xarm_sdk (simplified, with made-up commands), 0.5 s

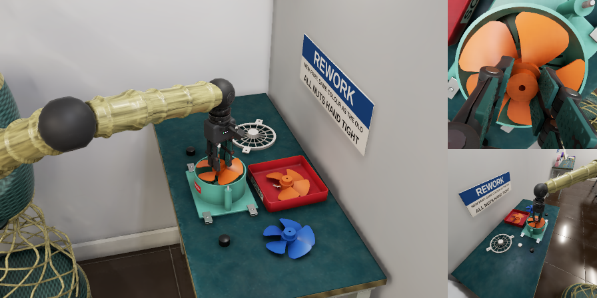R 743 -369 118, 0 0 -100, -96 -26 0, 31. Camera 319 -1510 1025, 29 76 -58, 93 -36 0
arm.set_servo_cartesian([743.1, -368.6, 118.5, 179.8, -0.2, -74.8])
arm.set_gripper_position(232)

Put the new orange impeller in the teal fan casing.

arm.set_servo_cartesian([743.6, -368.5, 106.4, 179.8, -0.1, -74.8])
arm.set_gripper_position(204)
